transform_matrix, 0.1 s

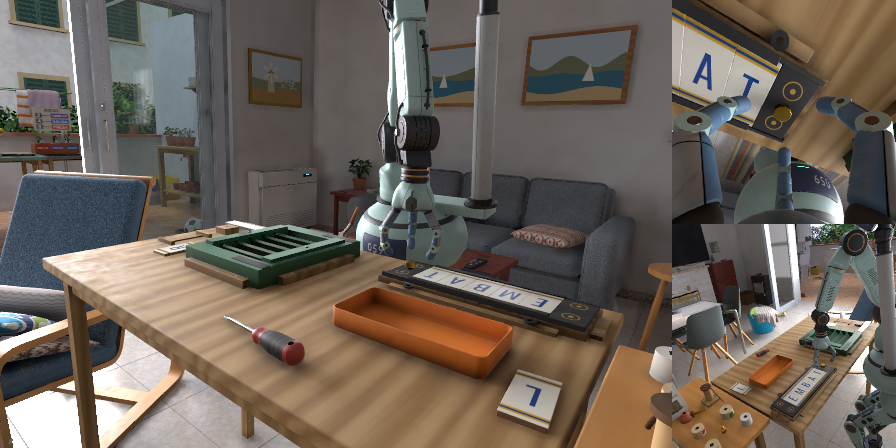R 235 187 69, 0 0 -100, -6 -100 0, 83, tips 0 -50 146, 42 24 146, -43 25 146. Base. Camera 1058 636 319, -76 -61 -21, -63 78 3
matrix: 0.998 -0.063 0.001 0.235 -0.063 -0.998 0.001 0.187 0.001 -0.001 -1.000 0.069; gripper: 0.083; thumb: 0.000 -0.050 0.146; index: 0.042 0.024 0.146; middle: -0.043 0.025 0.146
base: 0.000 0.000 0.000

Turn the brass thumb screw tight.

matrix: 0.998 -0.063 -0.001 0.234 -0.063 -0.998 0.000 0.187 -0.001 0.000 -1.000 0.107; gripper: 0.089; thumb: 0.000 -0.052 0.146; index: 0.045 0.026 0.146; middle: -0.045 0.026 0.147
